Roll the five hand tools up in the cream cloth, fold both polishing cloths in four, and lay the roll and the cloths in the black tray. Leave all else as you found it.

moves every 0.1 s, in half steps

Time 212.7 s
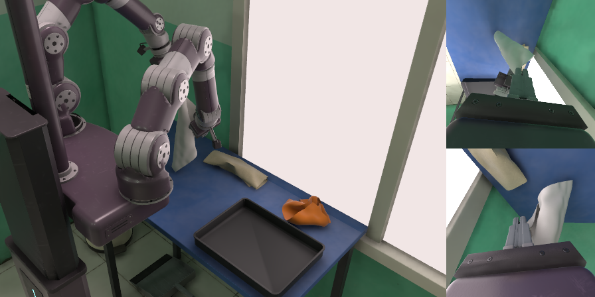C535 R486728594489576564419531449002e482619532 L466687597530595507562474574002e410590554

R526456465499506470500e481452479 Le501502502
R526454459493504475500
R525452457491504479500
R522454457490504480500
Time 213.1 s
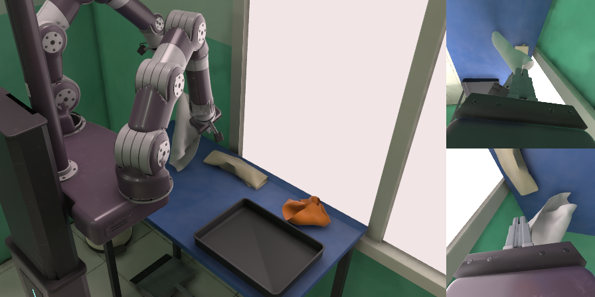C535 R492718585508578562426547451002e479608525 L466687597530595507563474574002e410590554

R522454457490504480500
R521458458490504480500
R515468470492502486500
R508480481495502491500
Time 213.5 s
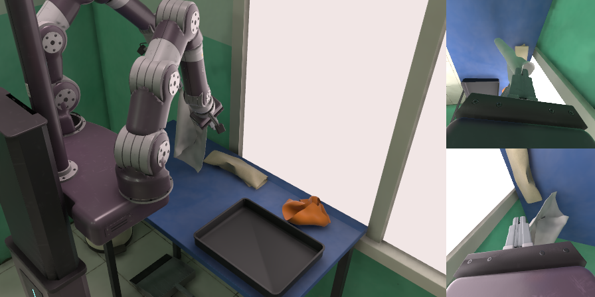C535 R496709577520580556431552449002e476600518 L466687597530595508562474574002e410590554

R505488491
hold
hold
hold
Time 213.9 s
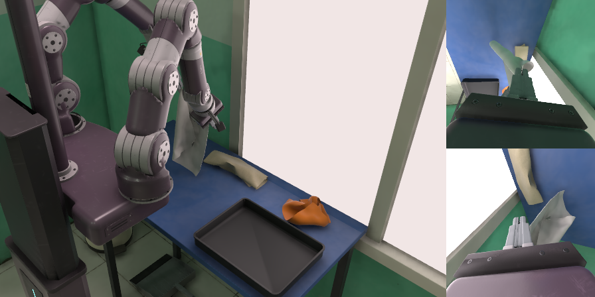C535 R497708576522580555432553449002e475599517 L467687597530595508562474574002e410590554

hold
hold
hold
hold
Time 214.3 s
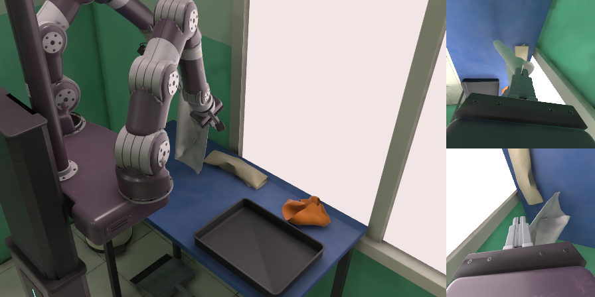C535 R497708576522580555432553449002e475599517 L467687597530595508562474574002e410590554

R500498497497500500500
R503492490493500501500
R507480479485500504500
R507468467478498507500
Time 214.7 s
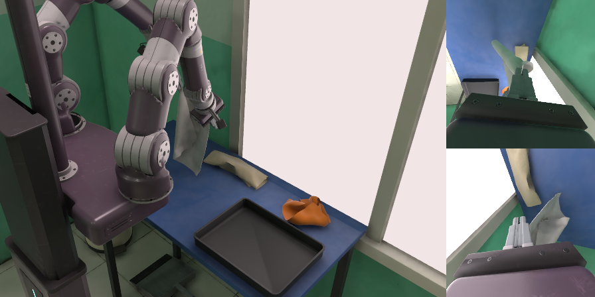C535 R498707575521583552432551447002e475597515 L467687598530595508562474574002e410590554

R501456459473496511500
R491448456473492514500
R485446458475492517500
R484456470481492515500e493482462
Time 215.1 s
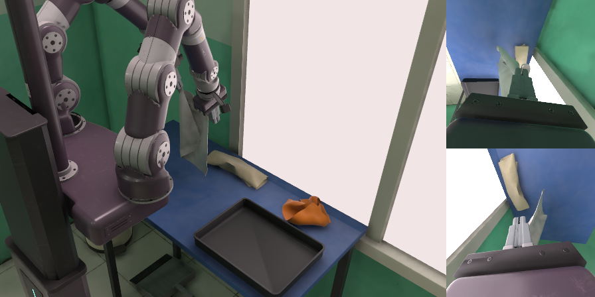C535 R496696565510593535430532436002e473589505 L467687597530595508562474574002e410590554

R490474480489494509500e494494477 Le502496503
hold
R499496498
R498500497498500501500
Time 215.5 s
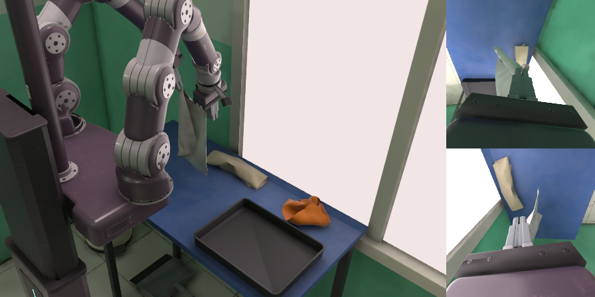C535 R495693563506595530431526432002e473588502 L467687597530595508563474574002e410590554

R498498497
hold
hold
hold
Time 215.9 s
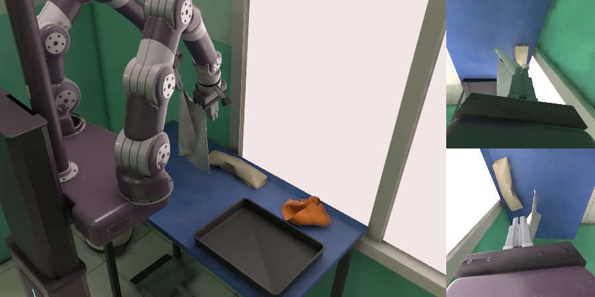C535 R495693563505595530431525432002e473588502 L467687597530595508562474574002e410590554

hold
hold
hold
hold
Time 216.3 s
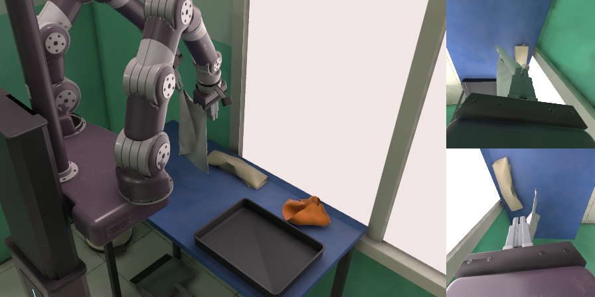C535 R495693563505595530431525432002e473588502 L467687597530595508562474574002e410590554

hold
R499498498
hold
hold
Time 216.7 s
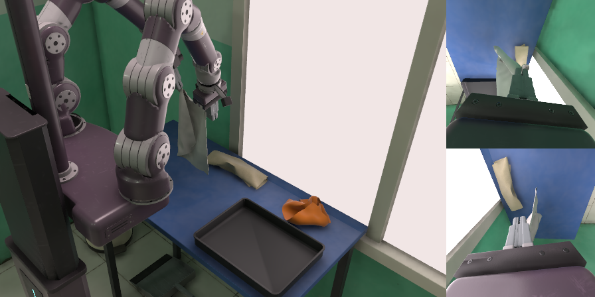C535 R495693563505595530431525432002e473588502 L467687597530595508562474574002e410590554

hold
hold
hold
hold
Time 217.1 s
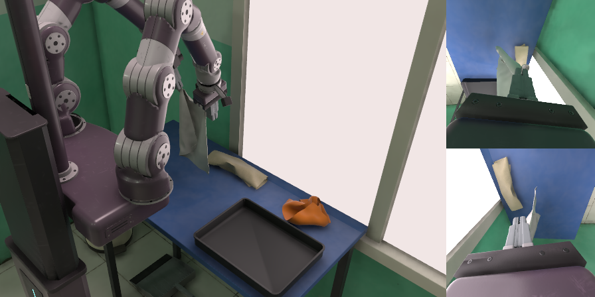C535 R495693563505595530431525432002e473588502 L467687597530595508562474574002e410590554

hold
hold
hold
hold
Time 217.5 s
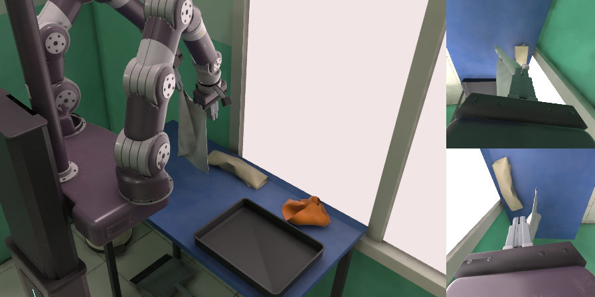C535 R495693563505595530431525432002e473588502 L467687597530595508562474574002e410590554

hold
hold
R498496497 L493504495500500503500
R495496494497500502500 L488510491498500507500
R493494491495498507500 L479518486496502511500
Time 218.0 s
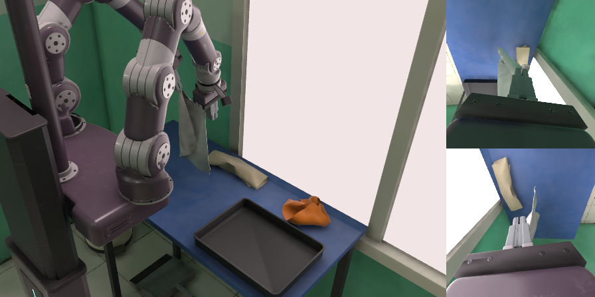C535 R495693563505596529431524432002e473588502 L465688597528596507563476574002e410590554

R491490489493498508500 L472526484494502515500
R490488490492498509500 L466530483494502518500
R490490490492498509500 L466528483494502518500
R493492491494500505500 L475520484495502514500
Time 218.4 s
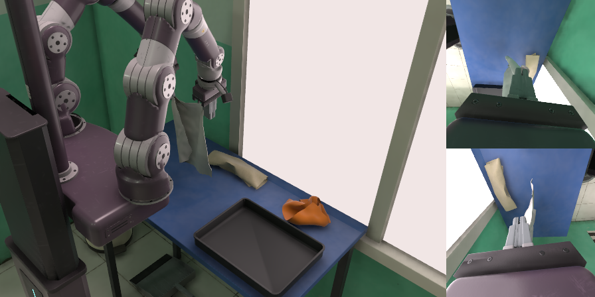C535 R493691561498597524431516430002e473588501 L459694594516599502567488574002e412591556

R497494492495500504500 L484512490496500508500
L491504495498500504500
hold
hold
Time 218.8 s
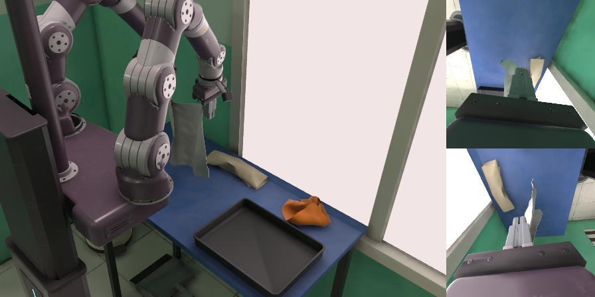C535 R492690560496598522430513429002e473588501 L457696593512599500567491574002e413592557

hold
hold
hold
hold
